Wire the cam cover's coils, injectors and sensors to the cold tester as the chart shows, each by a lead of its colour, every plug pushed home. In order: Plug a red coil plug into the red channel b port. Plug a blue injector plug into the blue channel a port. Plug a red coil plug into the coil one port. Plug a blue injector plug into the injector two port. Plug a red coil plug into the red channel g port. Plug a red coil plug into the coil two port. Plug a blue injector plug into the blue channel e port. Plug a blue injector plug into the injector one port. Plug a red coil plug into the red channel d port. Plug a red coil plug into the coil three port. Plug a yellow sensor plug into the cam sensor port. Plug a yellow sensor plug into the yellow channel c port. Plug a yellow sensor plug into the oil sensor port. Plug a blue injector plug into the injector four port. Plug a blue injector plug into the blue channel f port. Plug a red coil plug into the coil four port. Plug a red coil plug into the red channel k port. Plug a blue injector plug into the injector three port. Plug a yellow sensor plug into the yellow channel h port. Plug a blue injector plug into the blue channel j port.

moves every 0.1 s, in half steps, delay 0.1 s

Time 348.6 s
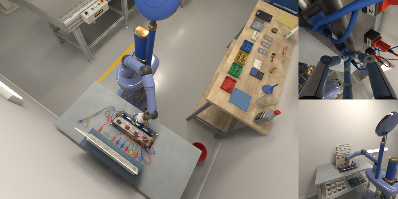C567 R491804325438579501421438501005t500493644i511505646m488504646e511713391

hold
Ri471488479m529488479
Rt500513492
Rt500513493m529488480
R500506500
R500510500
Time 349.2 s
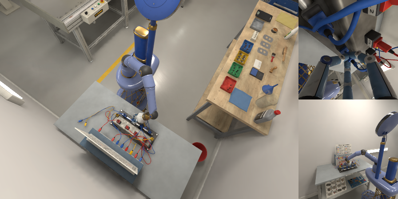C567 R491804325439579501421439501005t500493644i512505646m488504646e511713391

R498514500t500512493i472488480m528488480
R498516500
R498518500t500510494i473488481m527488481
R498518500
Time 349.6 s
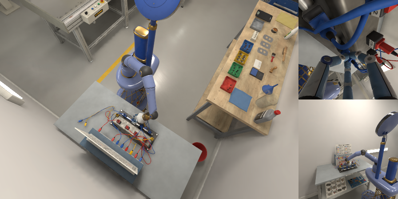C567 R491806325438579501421438501005t500494644i511505646m488505646e511714391

Ri474488482m527488482
Rt500509495
Ri473487481m527487481
hold
Rt500507497i479490487m521490487
R498508500t500502499i492496497m508496497
R498504500t500499500i501500500m500500501
R498502500t500499500i501500500m499500500
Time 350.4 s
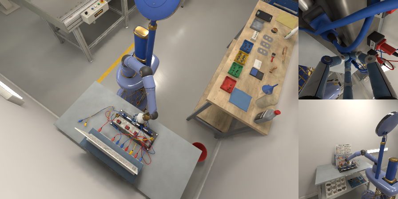C567 R491807325438579501421438501007t500494644i512507647m487506647e512715390

R496500500t500498499i501501499m499501499
R496496500t500497500i501501499m499501499
R498494500t500492501i504503500m496504500
R508484500t500483502i510507500m490508500
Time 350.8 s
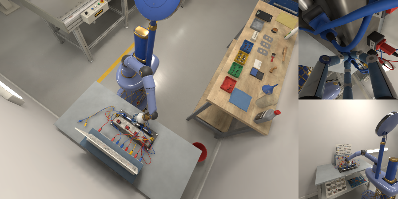C567 R491806325439579501421439501011t500491644i514507646m485506647e511714391

R514470500t500482502i510506500m489508500
R510452500502502496500m493505500
R496442500504504490500t500495501
R474442500508510482500
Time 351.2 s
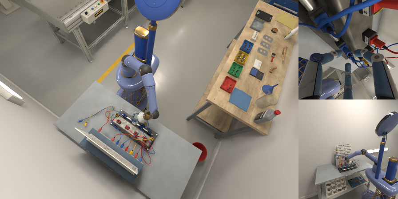C567 R493798325440580502420440501039t500473646i524513646m475514647e510712392

R454446499510516472500t500500501
R428450497512522462500
R410454499511528454500
R398460499505530452500
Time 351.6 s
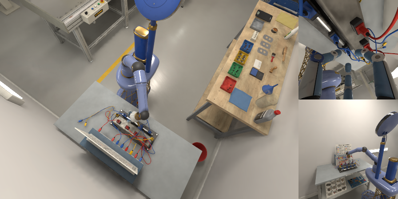C567 R482787326462591515409460508040t500472647i525514646m475514647e497704392

R394464501501532452500
R394472503495534452500
R392480505489534454500
R390486505485536458500
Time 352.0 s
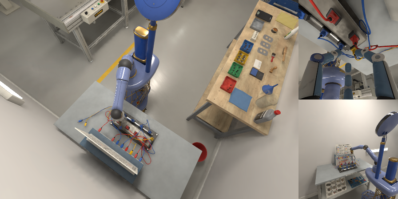C567 R460780326501598518405495532040t500472647i525514646m475514647e475699391

R390490505480538462500
R392496507476540466500
R392502509474542470500
R394510509472544474500
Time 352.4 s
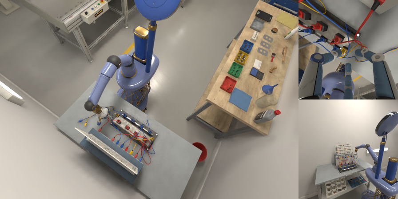C567 R438779326531595498421527555040t500472647i525514646m475514647e456696396

R396518507472544480500
R400524509472546484500
R404530509472550488500
R406540507472552494500
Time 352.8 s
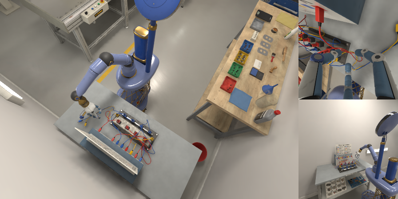C567 R416783327538586466449550570040t500472647i525514646m475514647e443696401

R412548507476552498500
R416556507478552500500
R422562505480554502500
R430568501486554502500
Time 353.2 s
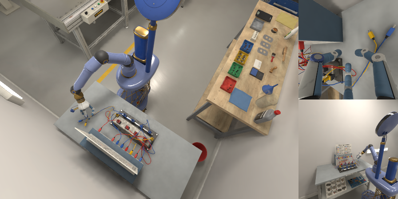C567 R396793327522576439479564573040t500472647i525514646m475514647e434698406

R442570497490552504500e476522492
R458564493492544504500
R476556494496534504500
R488552492500522502500
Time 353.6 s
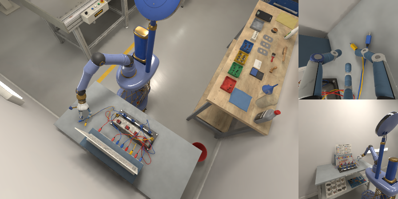C567 R383807326498571430504570571040t500472647i525514646m475514647e428703405

R496548488500510502500
R500530492
hold
R502500500
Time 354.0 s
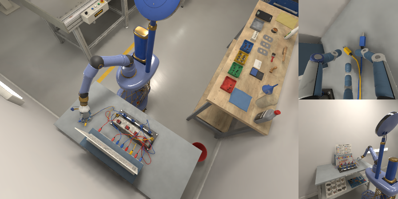C567 R381815324492571430509570571040t500472647i525514646m475514647e424708402

hold
R500500498
hold
R502504486500500506500t500506500i496498500m504498500
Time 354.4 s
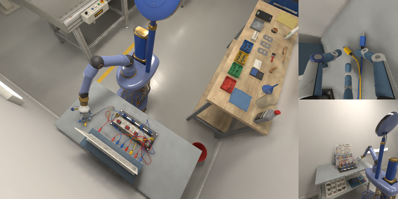C567 R381815324492571430508570571040t500472647i525514646m475514647e424708402

R506512462498498516500
R509520456498496522500t500506500m504498500
R506526470498496522500t500506500i496498500m505497500
R504526486498498518500t500505500i496498500
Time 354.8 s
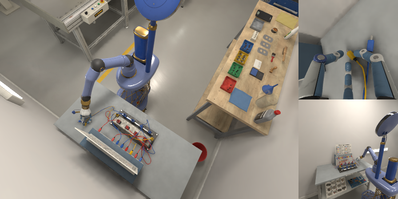C567 R382818317485569429499572570030t500479647i521512646m479512647e426710398

R500522496t500506500i496498500m504497500
R500514500t500506500i496498500m505497500
Rt500506499i496498500m504499500
R500504500t500506500i496498500m504500501
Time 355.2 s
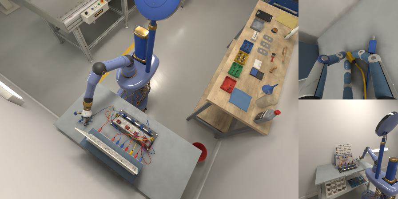C567 R382821316481567428494572569017t500486647i517510646m485506646e428714393

Ri496498500m504500501
Rt500503498i495497497m505500498
Rt500512492i482490489m516493490
Rt500520486i473484480m525488481
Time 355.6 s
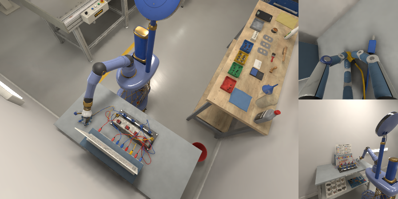C567 R382822316481567428494572569011t500490646i515508647m488504646e428714393

Rt500513492i480489487m519492488
Rt500512493i479489487m520493488
hold
Rm520493487
